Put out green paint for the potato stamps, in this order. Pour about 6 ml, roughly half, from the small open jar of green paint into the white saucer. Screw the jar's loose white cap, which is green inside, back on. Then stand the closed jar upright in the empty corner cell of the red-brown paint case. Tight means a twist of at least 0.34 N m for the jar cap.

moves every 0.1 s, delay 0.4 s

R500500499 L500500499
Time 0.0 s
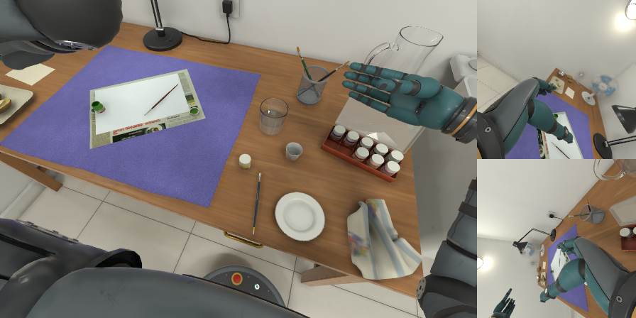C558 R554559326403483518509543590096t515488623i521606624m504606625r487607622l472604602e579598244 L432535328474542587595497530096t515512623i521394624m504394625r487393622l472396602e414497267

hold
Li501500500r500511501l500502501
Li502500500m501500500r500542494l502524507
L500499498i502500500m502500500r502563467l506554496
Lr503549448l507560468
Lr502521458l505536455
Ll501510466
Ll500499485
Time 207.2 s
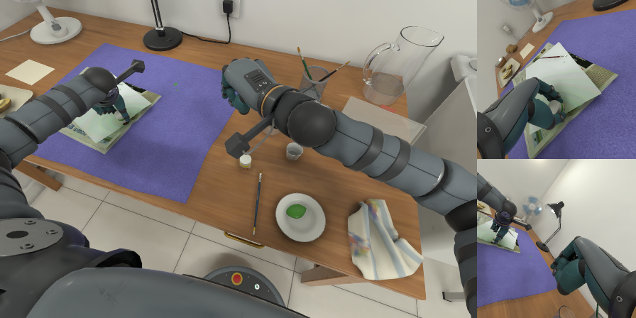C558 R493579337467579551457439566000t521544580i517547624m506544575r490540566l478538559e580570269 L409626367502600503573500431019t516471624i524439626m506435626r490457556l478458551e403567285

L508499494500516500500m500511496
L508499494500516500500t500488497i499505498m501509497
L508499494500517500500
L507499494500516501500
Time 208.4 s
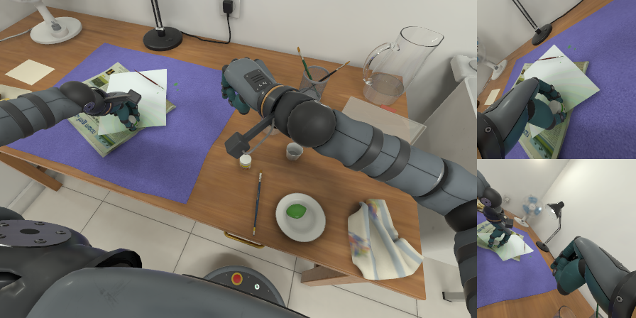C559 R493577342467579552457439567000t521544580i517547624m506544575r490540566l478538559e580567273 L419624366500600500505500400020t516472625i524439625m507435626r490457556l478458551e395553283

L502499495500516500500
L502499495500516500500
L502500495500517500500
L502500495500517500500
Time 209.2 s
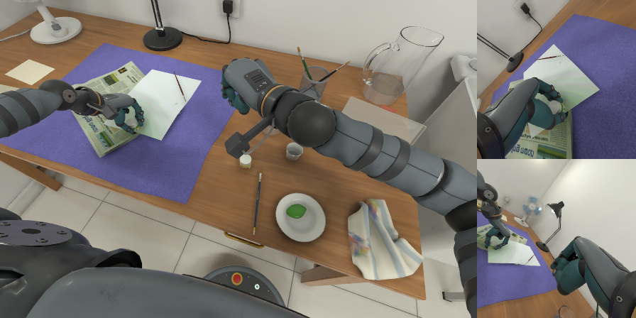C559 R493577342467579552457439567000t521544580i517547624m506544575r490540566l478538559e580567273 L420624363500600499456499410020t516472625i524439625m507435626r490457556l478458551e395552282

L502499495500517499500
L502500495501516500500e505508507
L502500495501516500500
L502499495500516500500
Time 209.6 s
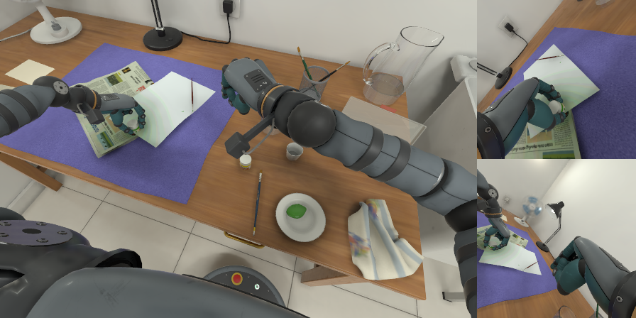C559 R493577342467579552457439567000t521544580i517547624m506544575r490540566l478538559e580567273 L421624361499600499435499424020t516472625i524439625m507435626r490457556l478458551e395554283

L502500495499516500500
L502499496500514500500
L501499497500510500500
L501500497500506501500
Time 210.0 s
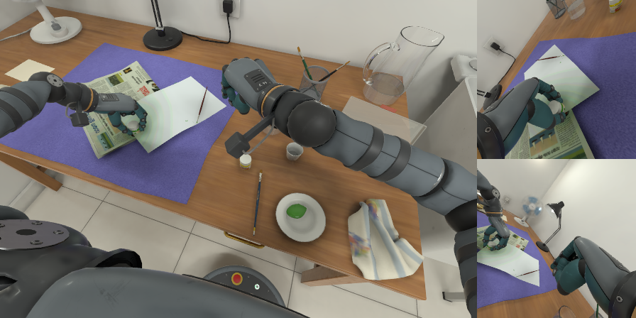C559 R493577342467579552457439567000t521544580i517547624m506544575r490540566l478538559e580567273 L422624360500600500418500442020t516472625i524439625m507435626r490457556l478458551e397557285

L501500497
hold
L500499498500500500500
hold
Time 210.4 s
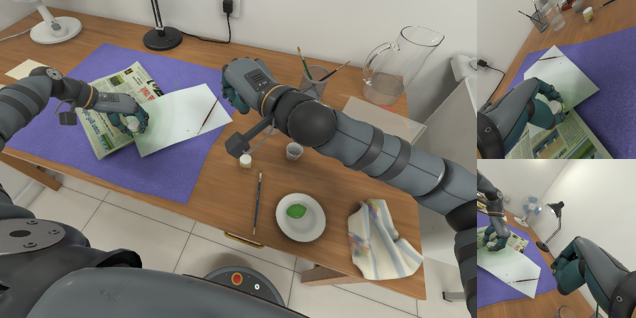C559 R493577342467579552458439567000t521544580i517547624m506544575r490540566l478538559e580567273 L422624359500600499408500460020t516472625i524439625m507435626r490457556l478458551e400561289

hold
hold
hold
hold
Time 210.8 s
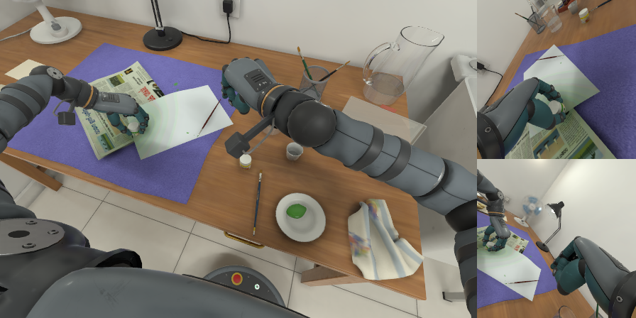C559 R493577342467579552457439567000t521544580i517547624m506544575r490540566l478538559e580567273 L422624358500600499407499463020t516472625i524439625m507435626r490457556l478458551e400561289

hold
hold
hold
hold
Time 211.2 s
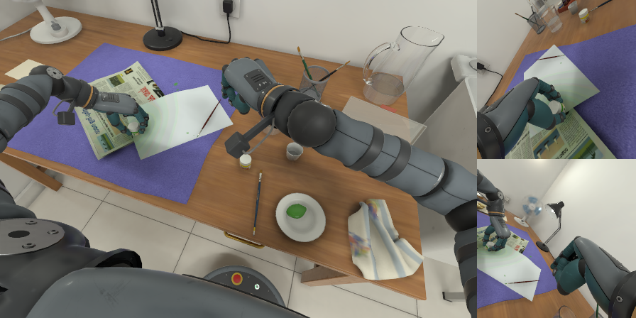C559 R493577342467579552457439567000t521544580i517547624m506544575r490540566l478538559e580567273 L422624358500600499407500463020t516472625i524439625m507435626r490457556l478458551e400561289

hold
Rt509507505i498522504m500500509r500500502
Rt522523508i498557500m498515536r499502522l500500510
Rt530537505i502578484m497562549r496535551l494513535
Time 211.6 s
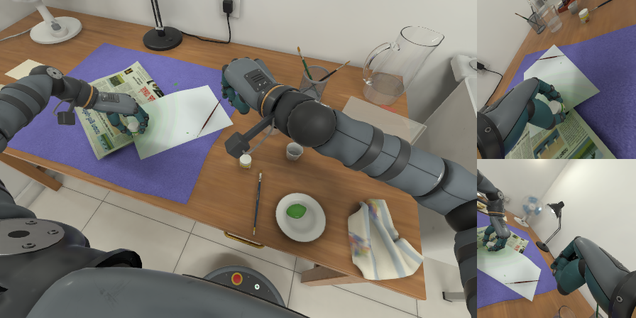C559 R493577342467579552457439567000t521544580i517547624m506544575r490540566l478538559e580567273 L422624358500600499407500463020t516472625i524439625m507435626r490457556l478458551e400561289

Rt526543494i511572469m498603517r493587539l483553541
Rt513538483i509544470m501586491r494595507l481578516
Rt503523486i507518483l489566489
Rt497511491i503505494m501512489l497529485
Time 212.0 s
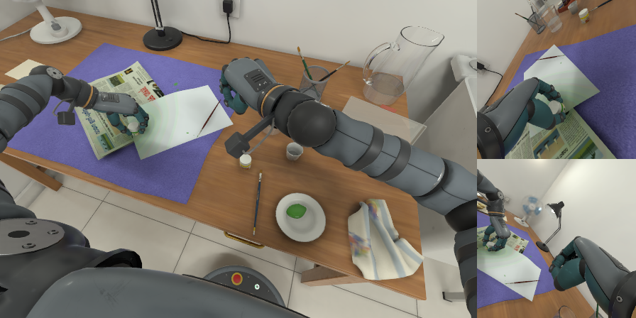C559 R493577342467579552457439567000t531553587i515571629m506545590r490539573l478538562e580567273 L422624358500600499407500463020t516472625i524439625m507435626r490457556l478458551e400561289

Rt497503498i502501498m500506494r500509491l501508493
R500502499t498500501l501504496
R498508500499499497500t499500501l501504496
R495516501496497494500
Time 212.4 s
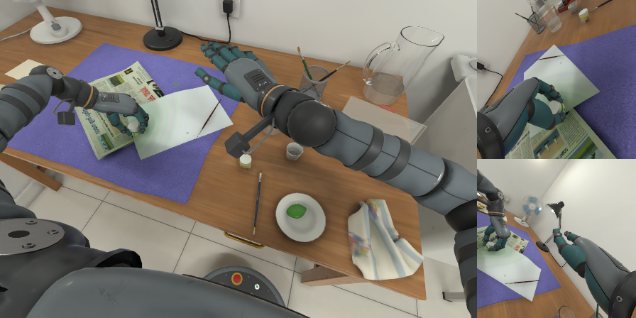C559 R493577342467579552457439567029t559601576i525642599m504648608r483635607l459612595e580567273 L422624358500600499407500463020t516472625i524439625m507435626r490457556l478458551e400561289

R491527502494495491500m500500499
R488536502492494488500
R486539503491493487500t500500499
R486540503491493487500e477487516
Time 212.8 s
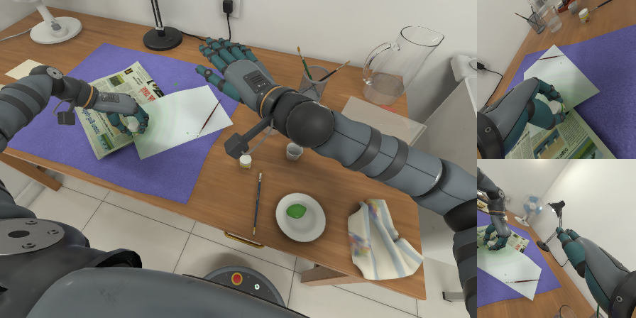C558 R493581337468580550455440566030t556603575i527643597m504654602r483644598l460622586e580570270 L422626352500600499408500461020t516472625i524439625m507435626r490457556l478458551e401563283

R486540502491493487500
R487539503492493487500m500500501
R487537503492494488500
R488535503493495490500e467506507
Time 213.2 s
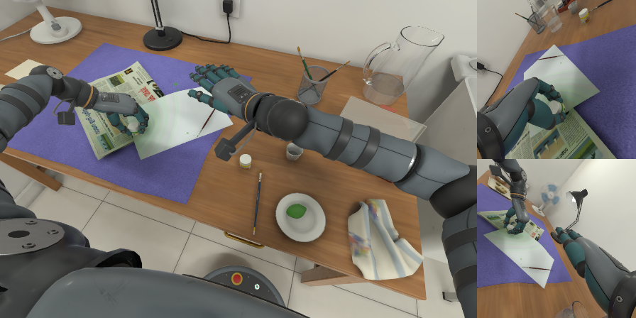C559 R488594344479590538441457569030t556604575i527643597m504653601r483644598l460623585e573564279 L422624358500600499407500463020t516472625i524439625m507435626r490457556l478458551e400561289

R489531503495496492500e469518501
R490528502497497494500m500500499e472521498
R492525502498498497500e476517497
R493522502m500500499
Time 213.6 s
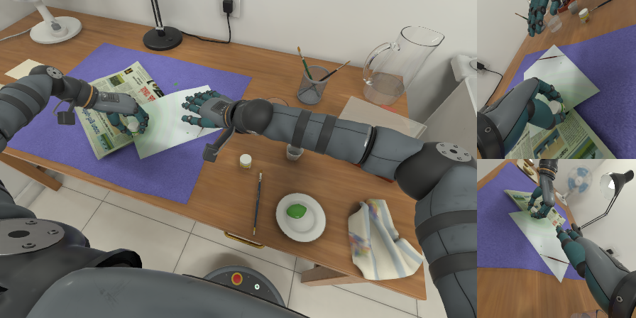C559 R482612345494597523428480566030t556604574i527643597m504654602r483644598l460623585e561560285 L422624358500600499407500463020t516472625i524439625m507435626r490457556l478458551e400561289

R494518502
R495514502501500500500
R497510501e488510496
R499506500e492509496
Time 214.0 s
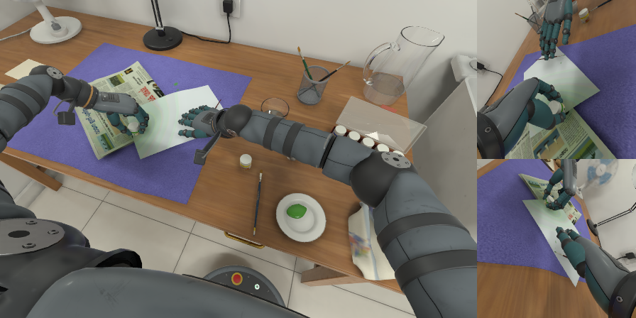C559 R478625347503599516423492563030t556604574i527643597m504653602r483644598l460623585e549567285 L422624358500600499407500463020t516472625i524439625m507435626r490457556l478458551e400561289

Re495505498
hold
hold
hold
